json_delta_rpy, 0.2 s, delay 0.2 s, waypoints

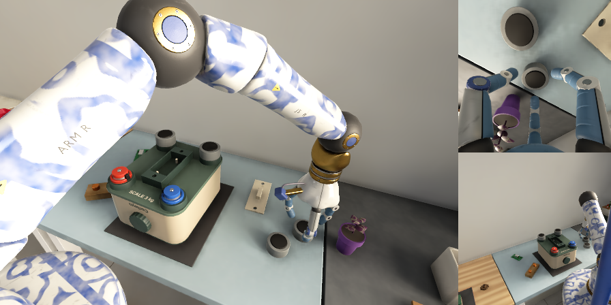R 552 -261 45, 0 -1 -100, 97 26 0, 63, tips 0 -40 147, 34 20 147, -34 20 147. Base. Camera 133 -267 495, 72 39 -57, 51 -86 5

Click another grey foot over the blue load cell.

{"arm": {"position": {"x": 0.0, "y": 0.0, "z": -20.0}, "rotation": {"roll": 0.0, "pitch": -0.1, "yaw": 0.0}, "grip": 0.38, "thumb": {"thumb_x": 0.0, "thumb_y": 6.0, "thumb_z": 0.0}, "index": {"index_x": -5.0, "index_y": -2.5, "index_z": 0.0}, "middle": {"middle_x": 5.0, "middle_y": -3.5, "middle_z": 0.0}}}
